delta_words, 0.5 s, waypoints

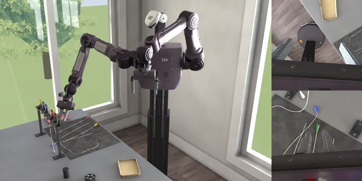R -494 926 1825, -20 76 -61, -95 0 31, 25. L 44 604 1506, 0 100 0, -99 0 11, 110. Camera 1049, 0 37 93, 100 0 0

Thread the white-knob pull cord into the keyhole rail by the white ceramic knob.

R left 38 down 48 near 31 tipnear 8 ccw 10 tipleft 2 L near 1
